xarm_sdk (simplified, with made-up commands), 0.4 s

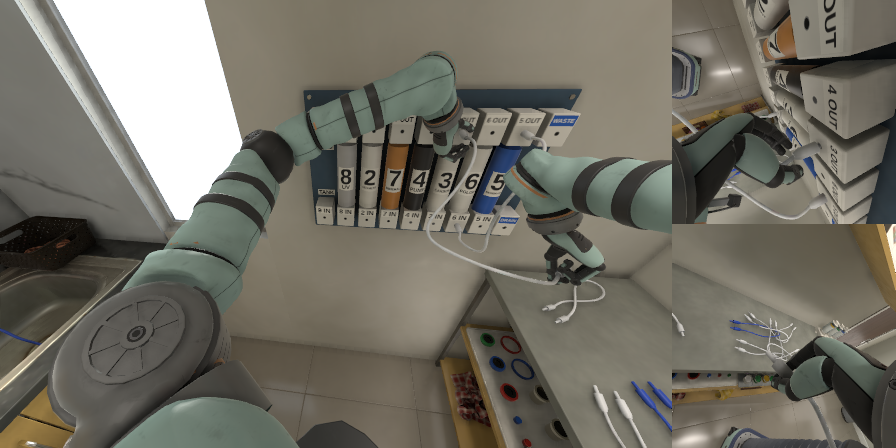R 535 -75 1172, 4 -1 -100, -14 -99 0, 0, tips 14 37 103, 14 43 104, 6 38 52. L 645 167 1354, 91 -39 -10, 6 -12 99, 25, tips 13 -21 104, 17 -58 105, 3 -58 105. Base. Head 40 36. Camera 76 58 1509, 60 52 -61, 64 -77 -2
right.set_servo_cartesian([535.3, -75.2, 1171.7, 179.9, -2.5, -8.2])
right.set_gripper_position(0)
right.move_thumb(13.8, 36.6, 102.8)
right.move_index(14.4, 43.2, 104.4)
right.move_middle(5.6, 38.0, 52.5)
left.set_servo_cartesian([644.6, 166.8, 1353.7, 95.9, -4.7, 66.3])
left.set_gripper_position(261)
left.move_thumb(13.0, -20.5, 104.2)
left.move_index(17.4, -57.5, 105.4)
left.move_middle(3.4, -58.2, 105.1)
base.move(0.0, 0.0, 0.0)
head.move(40.0, 36.0)

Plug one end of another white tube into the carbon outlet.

right.set_servo_cartesian([534.8, -74.9, 1172.0, 179.9, -2.5, -8.2])
right.move_thumb(22.6, 58.2, 91.6)
right.move_index(18.9, 21.6, 92.9)
right.move_middle(5.5, 37.4, 53.1)
left.set_servo_cartesian([644.7, 166.6, 1354.4, 95.9, -4.6, 66.3])
left.set_gripper_position(206)
left.move_thumb(13.0, -24.0, 104.2)
left.move_index(17.4, -53.5, 105.4)
left.move_middle(3.4, -54.7, 105.1)
base.move(0.1, 0.0, 0.0)
head.move(40.0, 36.2)
